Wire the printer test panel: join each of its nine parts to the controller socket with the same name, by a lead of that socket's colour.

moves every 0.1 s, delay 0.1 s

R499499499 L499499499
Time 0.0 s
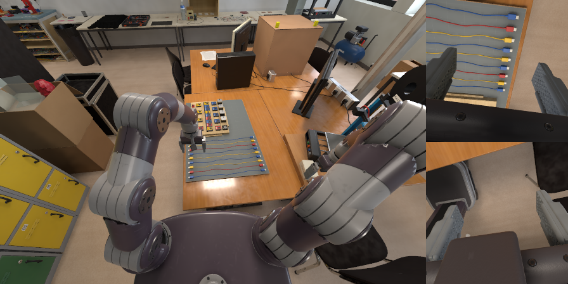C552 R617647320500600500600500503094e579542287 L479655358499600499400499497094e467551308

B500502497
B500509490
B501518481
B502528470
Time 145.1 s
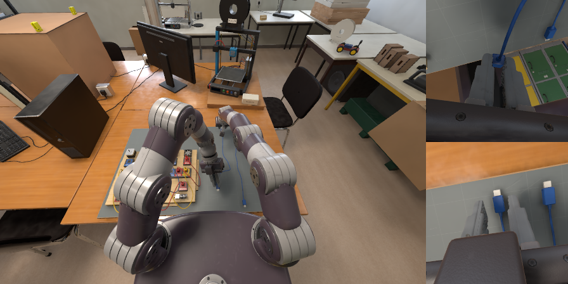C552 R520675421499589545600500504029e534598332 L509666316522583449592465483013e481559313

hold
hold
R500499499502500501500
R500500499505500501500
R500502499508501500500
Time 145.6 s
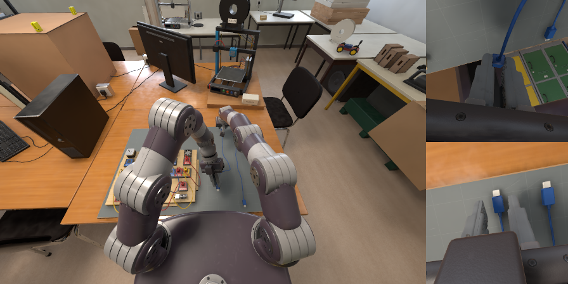C552 R520675421498588547600500504029e535597331 L509666316522583449592465483013e481559313

R500504498511501500500
R499506498515501500500
R499506499516500501500
R498507498515500501500
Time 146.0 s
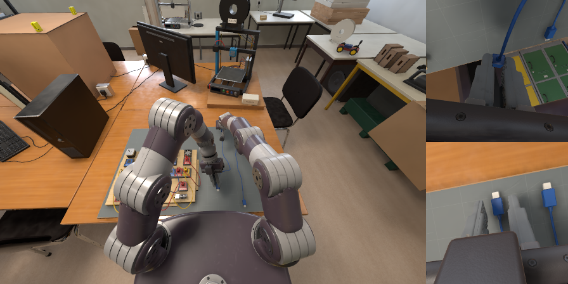C552 R520677421499579561600500502029e534599325 L509666316522583448592465483013e481559313

R499507498514500501500
R500506498511500500500e503529482
R500505498508500500500e502521487 Le500500501
R499503498505500500500e500513493
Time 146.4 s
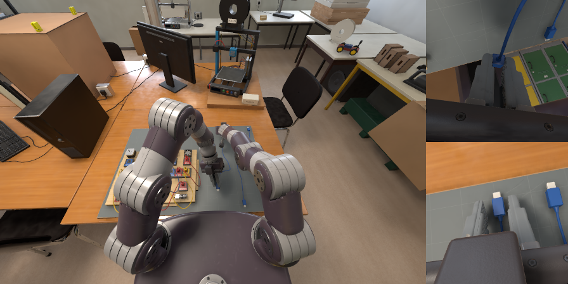C552 R520679421498567574600500502029e535609317 L509665316522583449592465483013e480558313

R499501499503500500500e500507497
R500501499e500503500
Re500501501
hold
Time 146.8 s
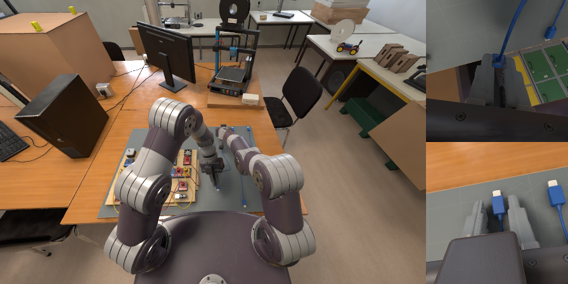C552 R520681420498564577600500502029e536611316 L509666316522583448592465483013e481558313

R500499499500500500471
hold
hold
hold
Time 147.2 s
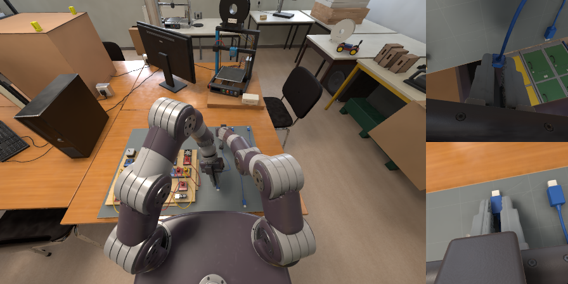C552 R520681420498564577600500502014e536611316 L509666316522583449592465483013e481558313

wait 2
R500494497499500500500 L498497499502501499500
R500488494497501501500 L496494499503502499500
R499481491495502502500e497462508 L493490499505504498500e498496496
R499476489492504503500 L490486499507505497500
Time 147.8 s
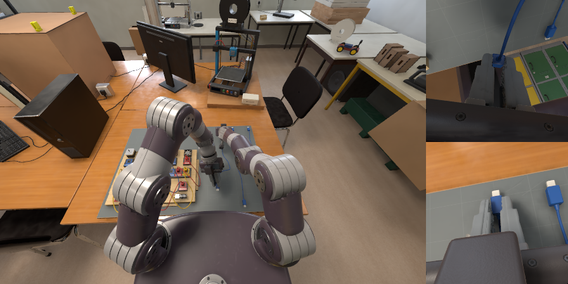C552 R520678419498566575600501502014e535604317 L508664316522584450591464480013e479556311

R498474488490507505500 L487482499509506496500
R497476488489510508500 L486479499510507495500
R496480489489512511500 L485478499510508495500
R496483490490513512500 L485478499510508494500
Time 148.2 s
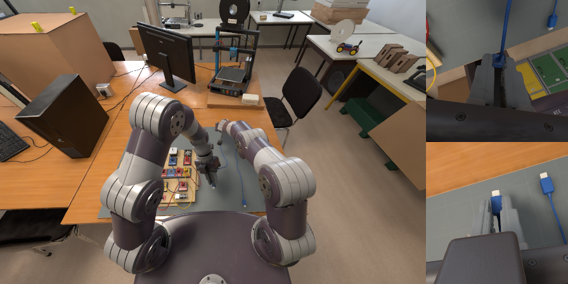C552 R519669415499575566599510490014e534585322 L503657316524588460586462467013e473547303

R495485491491513513500 L486478499510507494500
R494484492492512513500e501482502 L486477499510507493500
R494483491493512514500 L486477499509508493500
R494483492494511514500 L486478498508508493500
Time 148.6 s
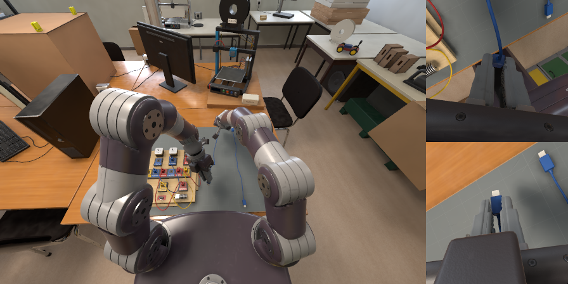C552 R516662411495582556592525471014e534576323 L497648316529591470578459453013e466539292

R494483493494511515500 L487478498508507493500
R494484493495510515500 L487478499507507492500
R493483492497510514500 L486477498507507492500
R492482491497509514500 L486478499507507492500
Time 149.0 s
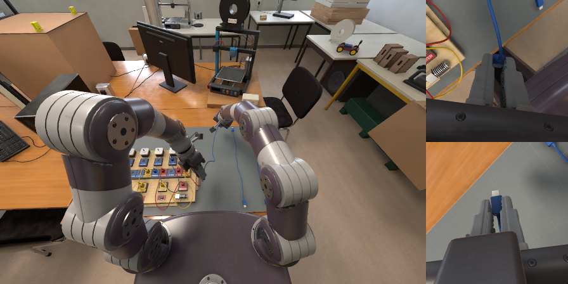C552 R514656409486584552579541455014e536570321 L491639316537590477568457440013e460534282

R488480487497506513500 L483480499507507493500
R483476484497503512500 L478483502507506495500
R477473477496499510500 L472487505509506497500
R471471471496496509500 L468491507510506499500
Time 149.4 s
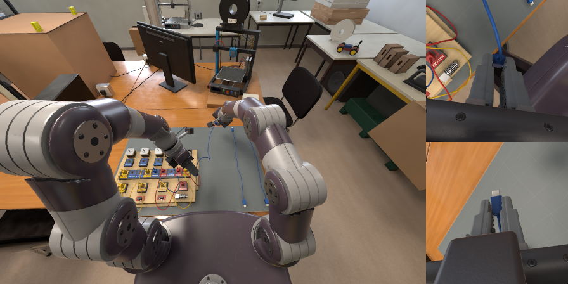C552 R508647403475583550567552447014e537563315 L483631316544588483558458430013e456532275

R467469467495494508500 L464493509510506500500
R465468466494493507500 L462494510511507501500
R465467466494492506500 L461495511511507501500
R465468465494492506500 L461495511511507501500
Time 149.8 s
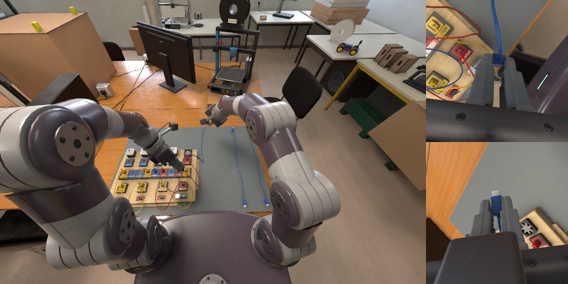C552 R495634390462583542565556449014e535555306 L468628321544589492550469419013e452532273

R467472465494494506500 L462495510511507501500
R469477466493496505500 L462495510512507500500
R473486468492501503500 L462494511512507499500
R476495471491506502500 L462494511511507499500
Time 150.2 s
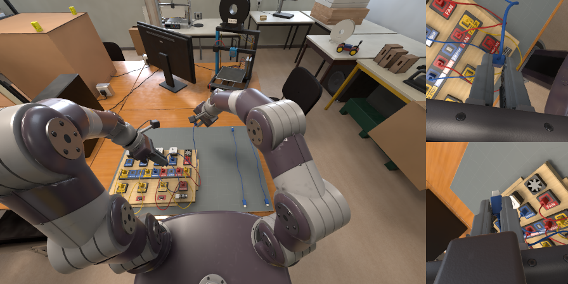C552 R481624377453582532564556448014e533549299 L453626325545589502541482410013e448532274

R479503473491511501500 L463494511511507499500
R481507474490513500500 L463495510511508499500
R482509473489514500500 L467497510510508499500
R482510473489515501500 L471500511509509499500
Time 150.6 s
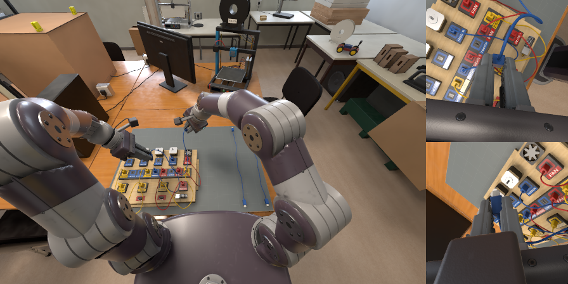C552 R473626366457586527554549431014e529548295 L437624330548587511530495405013e441534278

R482509474490516502500 L480506511508509501500
R482509474489516503500 L490513511507510502500
R482509473489516504500 L499519512506510504500
R482509473490516505500 L505524513504511505500
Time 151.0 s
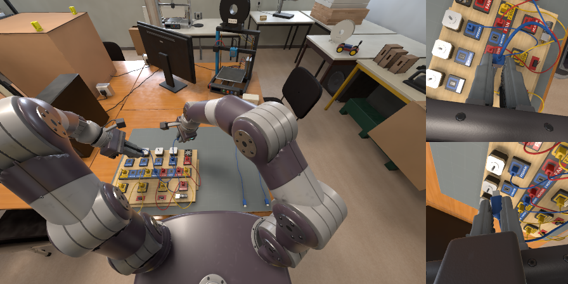C552 R465630355461589523535538414014e525547293 L430627335550586513516506402013e436538284

R482509475490516505500 L506526514503509504500
R482511476490515506500 L504528515502507502500
R482517479489513507500 L500529516500505499500
R483524483488509508500 L497529517497503496500
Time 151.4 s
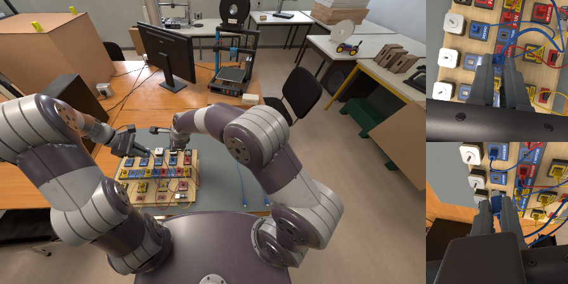C552 R456635345459589520512527404014e521549291 L431639341548587510503509401013e432544294

R484532489486505509500 L496530518496501494500
R486538494485502509500 L495531519496500493500
R490540497487500510500 L495531519496499492500
R493539498490500511500 L495531518497499492500
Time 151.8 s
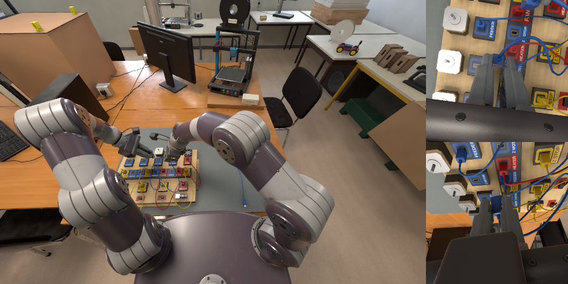C552 R450649341450586505503507400014e516559299 L429652349556583503501503400013e423557307

R498535498494500510500 L496530515498499493500
R503529499497499508500 L498527512500500494500
R506522499499499505500 L499522508500500495500
R506516499500500503500 L500517505500499497500
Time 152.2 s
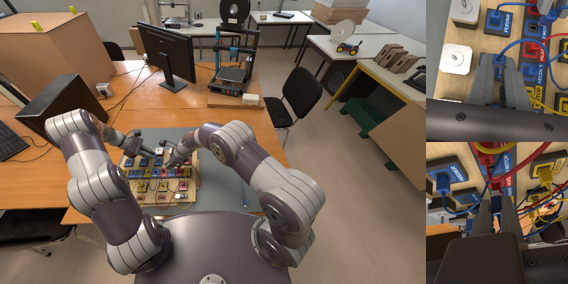C552 R449663340439579497504499400014e516570304 L428664355564577501501500400013e417571314

R505510499 L500511502
R504505500 L501506500
hold
hold
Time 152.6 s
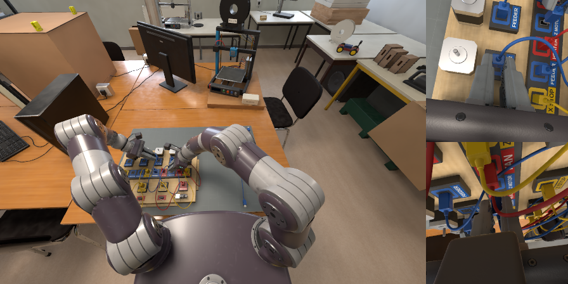C552 R450667341438578497504500400014e516572304 L428669356565576502502500400013e416574316

hold
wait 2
L502499499
R502499499
hold
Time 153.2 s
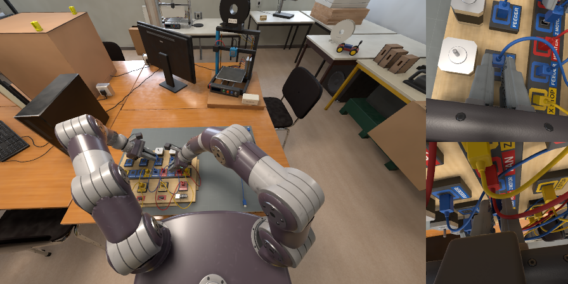C552 R450667341438578497504500400014e516572304 L428669356565576502502500400013e416574316

L501498499
hold
hold
R500502499 L501501500
R500504499 L500503500
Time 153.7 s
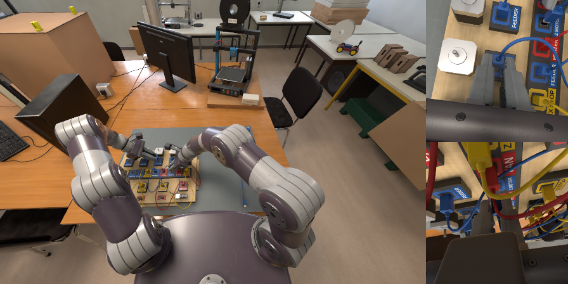C552 R450667341438578497504500400014e516573304 L428669356565576502502500400013e416574316

R501505499 L500504500
R501505499 L501505499
R501506499 L501506498
R501507499 L501506499
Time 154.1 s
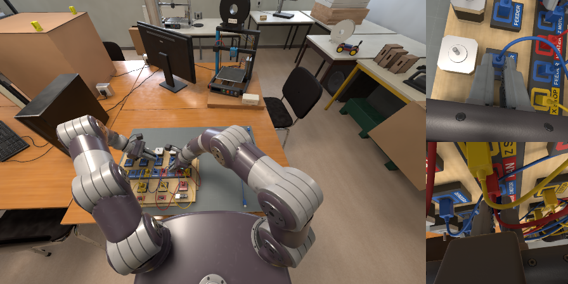C552 R450669341438578498504500400014e516574305 L428671356565576502502500400013e416576316

R501509499 L501507499
R501512499 L501508499
R502514499 L501510499
R502515499 L501511500
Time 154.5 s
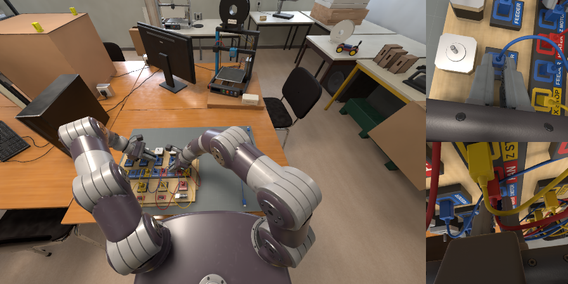C551 R450670342436577498504500400014e515576307 L427672357566575502503501400013e414578318

R501514499 L501509500
hold
hold
hold
R501507499 L501505499
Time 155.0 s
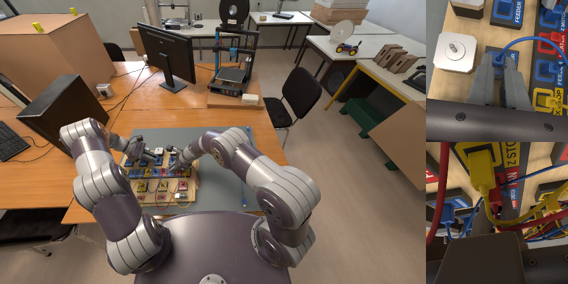C551 R449671342436577498504500400014e515577307 L427673357566575502503501400013e414578318

R501504499 L501502499
R501501499 L501499499
R501498499 L501497499
R501497499
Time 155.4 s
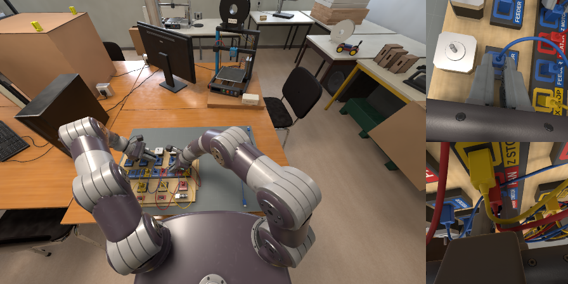C552 R450671341437578497504500400014e516575305 L428672356566575502503500400013e415577317

L501496499
hold
hold
R501499499 L501498499
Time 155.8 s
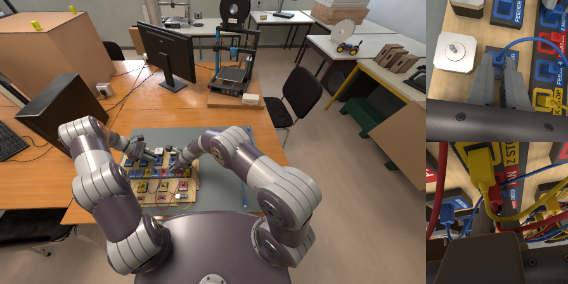C552 R451671340438578497504500400014e516575305 L428672355565576501502500400013e416576316

hold
hold
hold
L501499499500500500500
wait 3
R501499499500500500510 L501499499500500500510
hold
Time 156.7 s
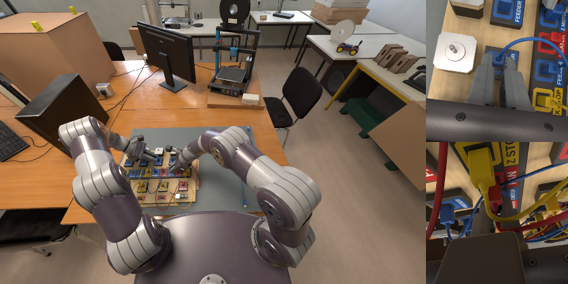C552 R450671341438578497504500400014e516575305 L428673356565576501502500400013e416576316

hold
hold
R501498499 L500497499
R502492499500500499500 L499491499
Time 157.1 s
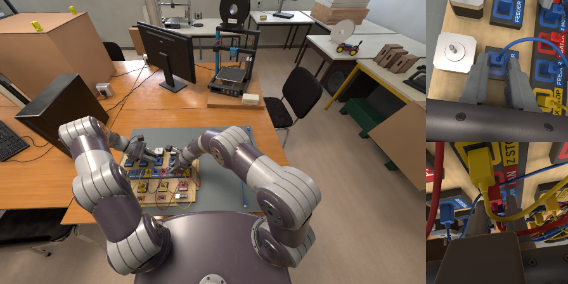C552 R450671341438578497504500400024e516575305 L428672356565576501502500400023e416576316

R505484500500500498500 L498484499500500502500
R510475502502499497500 L500475498499499504500
R516470505503497495500 L504469497498497505500
R524468510506494494500 L513465494495495506500
